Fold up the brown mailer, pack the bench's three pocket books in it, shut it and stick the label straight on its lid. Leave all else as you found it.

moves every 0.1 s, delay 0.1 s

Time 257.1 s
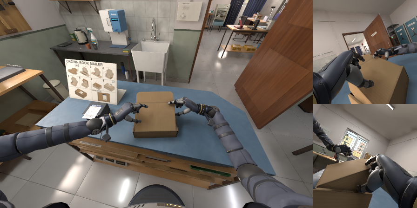C546 R522616354413549507454415525050t515502624i515591625m506544574r490540566l479539560e588621271 L480609340574561530458576450050t515498625i515409626m506456575r490460567l478461560e369576275 E500546

L509503492499495501500e503514495
L508502494499495502500e503505502
Rt501501500 L509502494499495502500
L508504494499495502500
Rt501501500 L507504494498495502500
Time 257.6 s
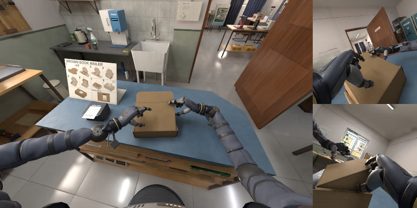C546 R522616354413549507454415525050t515502624i515591625m506544574r490540566l479539560e588621271 L485610336568564535461573444050t515498625i515409626m506456575r490460567l478461560e371582273 E500546

L508504494498495502500
L508504494499495502500
Rt501502500 L508504494499495502500
L508509492499490499500
L510519489499483495500
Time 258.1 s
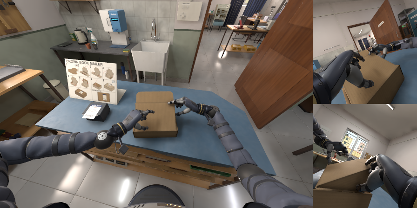C546 R522616354413549507454415525050t515502624i515591625m506544574r490540566l479539560e588621271 L489613333563567540465570438050t515498625i515409626m506456575r490460567l478461560e373581279 E500546

Ri500499500 L508526490500480492500
L505528492501481490500
L504522497500490495500
L505513501498503503500
L507506506496513509500
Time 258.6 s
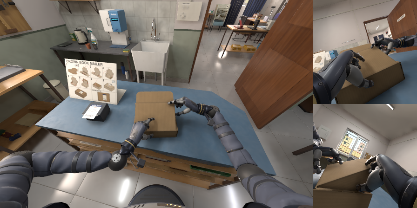C546 R522616354413549507454415525049t515503624i515591625m506544574r490540566l479539560e588621272 L493625330557562554487571431050t515498625i515409626m506456575r490460567l478461560e383599278 E500546

L508503507494518513500
L506501506495515511500
L503501503497508505500
Rt501503500 Lt500498500i500503500r500500499l501500499
Rt501503501 Lt500492501i501509501m500500498r500500498l501500498
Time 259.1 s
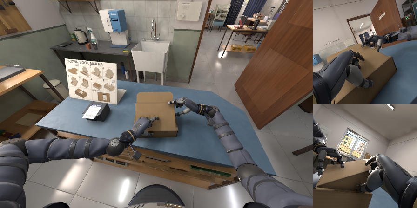C546 R522616354413549507454415525050t515502624i515590625m506544574r490540566l479539560e588621271 L495626331557572539464565433051t515498625i515407625m506456575r490460567l478461560e381590284 E500546

Ri500501500 Lt500491500i501511501m500500497r500500497l501500497
R503491502 Lt500494500i500509501m500500497r500500497
R508477504t501504500 Lm500500497r500500497l500500498
R506464509500500499500 Lt500496500i500507500m500500497r500499498l500499498
R498457514501500497500t500500499 Lm500500497r500499498
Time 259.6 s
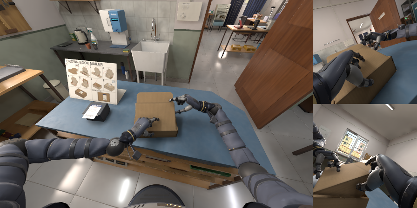C546 R524609356413549507454415525047t516505625i515591625m506544574r490540566l479539560e590620273 L495626331558572538464565433045t516494625i516411626m506456570r490460562l479461556e381590284 E500546

R488464515502498491500t499498500 Lm500500497r500499498l500499498
R480480511505497483500t499497500 Lm500500497r500499498
R477492509507497477500 Lt499498500i499503500m500500499
R476497507507497474500e505469529 Lt499499500i499502500
R475498506508497473500 Lt499500500i499501500m500500502r500500501l500500501
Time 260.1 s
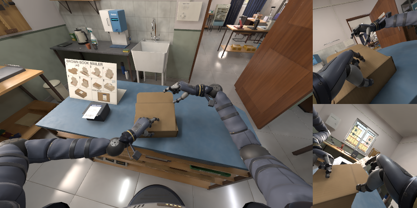C546 R516597362430571508431430516049t515503624i515591625m506544574r490540566l479539560e592609286 L495626331557572538464564433045t516493625i516412626m506456567r490459560l479460554e381590284 E500546

R474499507508497473500 Lt499501500m500500503
R473499507508496473500 Li499500500m500500503r500501502l501501502
R474499506508496473500 Lr500501502l501501502
R474500506507497473500 Lt499501500m500500502r500501502
R474501506507497474500 Li499500500r500500502l500500502
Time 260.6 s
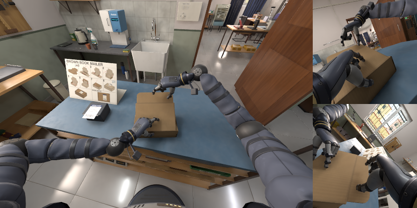C546 R503598365472595517404471503049t515503624i515591625m506544574r490540566l479539560e588592303 L495626331558572538464564433046t516494625i516411626m506456570r490460562l479461556e381590284 E500546

R478506508505497478500 L499501502m500500502
R485514511501498485500 Lt499501500i499499500
R492525515497498492500
R497534518495499498500 Lr500500501
R500538517493500500500t500501500 Lt499502500i500499500m500500502r500500502l500500501
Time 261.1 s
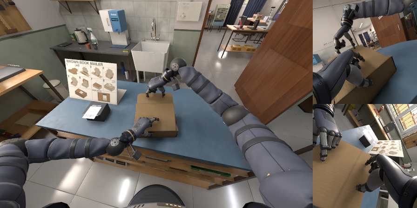C546 R496606371500598518400501498050t515502624i515591625m506544574r490540566l479539560e574582313 L495626331557573538464564432048t516496625i515410626m506456572r490459564l479460558e381590284 E500546

R500538514492500500500
R500536511492500500500 Lt499501499
R499534508492500500500
R500529505492500500500
R500524502492500500500
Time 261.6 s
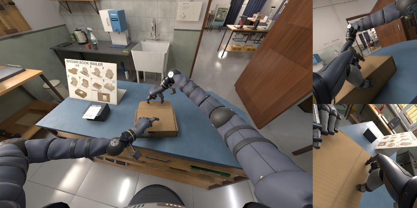C546 R496625377500600503400500498049t515503624i515591625m506544574r490540566l479539560e564585314 L495626331557573538464564432050t515498624i515410626m506456574r490459566l479460559e381589284 E500546

R500520499493500500500i500499500 Lt499500500
R501520497494500500500
R502516497495500500500
R501510498t500502500
Lt500499501
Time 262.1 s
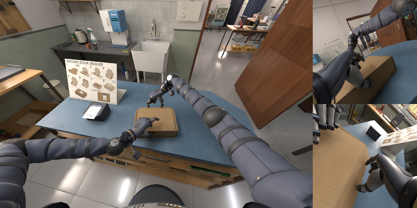C546 R496633376500600492400500498050t514502624i514591625m506544574r490540566l479539560e556585315 L495626331557573538464564432050t515498624i515410626m506456574r490459566l479460559e381590284 E500546

hold
hold
R501495501503500500500t502502501 Lt501499500
R501482504509500500500
R500468503515500500500t503502501i502498501e528498498
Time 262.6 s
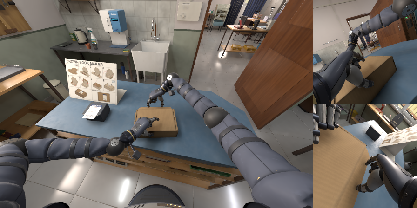C546 R496631377500600495400500498049t513503624i514591625m506544574r490540566l479539560e557585314 L495626331557573538464564432050t515498625i515410626m506456574r490459566l479460559e381589284 E500546

R501459499520500501500e536497497
R501455496523500501500t501500500i500501500
R500455495524500501500t499499500i499501500 Lt499499500
R499460501524500501500t499499499
R500467511524500501500
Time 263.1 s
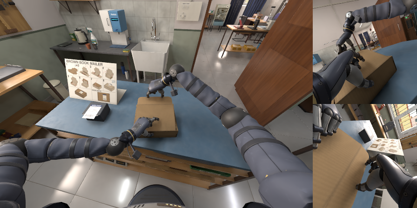C546 R496609377500594534400500498048t516504625i515591626m506544574r490540566l479539560e573584313 L495626331557573538464564432050t515497625i515410626m506456574r490459566l479460559e381589284 E500546

R500479512518500501500
R500491507508500500500
R500499502502500500500
hold
hold
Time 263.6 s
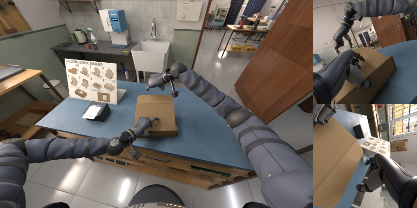C546 R496601382499585553400500498049t515503624i515591626m506544574r490540566l479539560e578583312 L495626331557573538464564432049t515497625i515410626m506456574r490459566l479460559e381589284 E500546

R500507501
R500519503
R499525501
R499521495499500500500
R500518492498500500500
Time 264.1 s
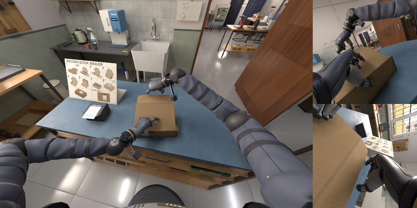C546 R496609382499585553400500498049t515503624i515591626m506544574r490540566l479539560e578586310 L495626331557573538464564432050t515497625i515410626m506456574r490459566l479460559e381589284 E500546

R501518495497500500500 Lt499499499
R500520494494500499500
R500520492491500499500
R500518488488499500500i502499500 L500500500
R500515484486499500500t502499501i503499500 Lt497497500
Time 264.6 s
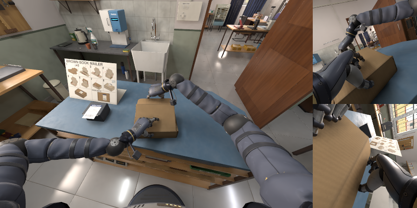C546 R496619378499591542400500499049t513503624i513591625m506544574r490540566l479539560e577590309 L495626330557573538464564432051t518499624i515410626m506456574r490459566l479460559e381589284 E500546

R500511482485499499500t503499501
R500507482484499499500t504499501i504500500 Lt495496500
R500502483483500500500t505500500 Lt495496500
R499498484483500500500t505500500i503500500 Lt494495500
R499496485480499499500 Li499501499
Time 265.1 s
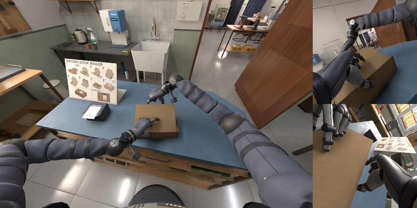C546 R496623370500599517400500499049t514503625i516591625m506544574r490540566l479539560e574590310 L495626330558572538464564432052t517499624i515409626m506456574r490459566l479460559e381590284 E500546

R500496487477499499500t504500500
R500497491480500500500t504500500i501500500 L500501503499499501500t494494501
R500499497488500500500 L502501504497499502500
R500500500493499500500 L504502504496499503500t494493501
R500500502495499500500i500500501 L505503504495500504500t495492500i500502501
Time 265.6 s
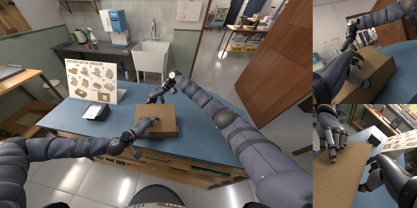C546 R496622365500599487400500499049t515502625i516590625m506544574r490540566l479539560e568587313 L496626331556574536464562430053t514500624i515408624m506456574r490459566l479460559e382589285 E500546

R500500503495500500500 L504505504493500505500
R500500503495500500500 L503505506491500506500t498492500i501504501
R499501502496500500500 L503504505492500505500t499492500
R500500501 Li500506501
Ri500500499 Lt500492500
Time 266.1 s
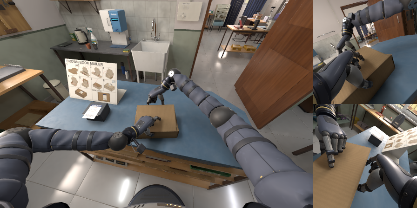C546 R496622366500598480400500498049t515502625i516590626m506544574r490540566l479539560e563585315 L497627331551581528460551424052t513498624i515407625m506456574r490459566l479460559e384584292 E500546

Rt504501499 Li500506501
Li500507501
R500494502i500501500 Lt500492501
R500487506 Lt501492501i500508501
R500482502502500500500t503501501
R501480491506500500500t499500501e519497499 Li500508501
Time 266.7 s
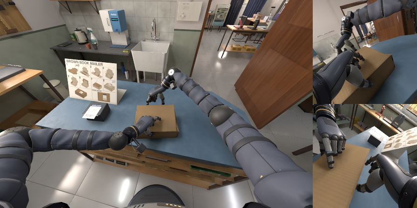C546 R496620367500598480400500498049t518503624i515591625m506544574r490540566l479539560e562583315 L497627331551581528460551424051t513497624i515407625m506456574r490459566l479460559e384584292 E500546

R503483478511500500500t497500500 Li500509500
R504489467515500500500i500499500 L501503502t501493500
R503496469512500500500t503499500
R502498485
Lt500497500
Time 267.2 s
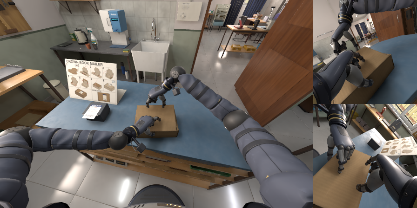C546 R497613357500600500400500498049t515503624i515591625m506544574r490540566l479539560e577586311 L497627332551582528460551424045t515494625i515412625m506456574r490459566l479460559e384584292 E500546

Lt500498500i500503501
Lt499499500i499502501
Lt499500500
L501500500500500500500t499501500i499501500
Lt499501500i499500500
